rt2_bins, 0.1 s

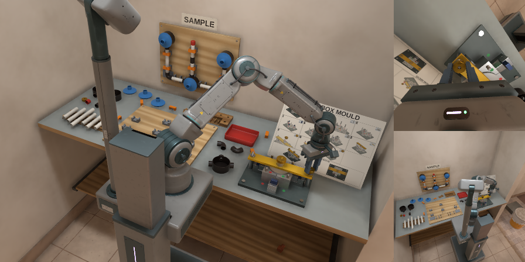R 369 -469 962, 0 0 -100, -76 65 0, 30. Base. Camera -770 -468 1868, 74 33 -58, 43 -90 4

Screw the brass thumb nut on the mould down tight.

0 128 128 128 128 128 89 255 128 128 128
